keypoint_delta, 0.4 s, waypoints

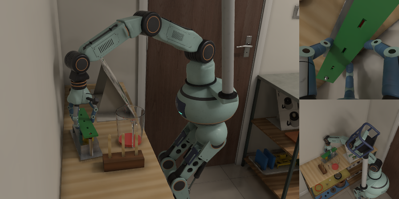R -260 587 1082, 0 100 0, -92 0 -40, 65, tips 0 -43 150, 33 22 147, -34 21 147. Base. Camera 697, 1 41 91, 100 -3 0

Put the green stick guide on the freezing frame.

R500512500487501494514501506t500520496i493486497m507486497 B500500500
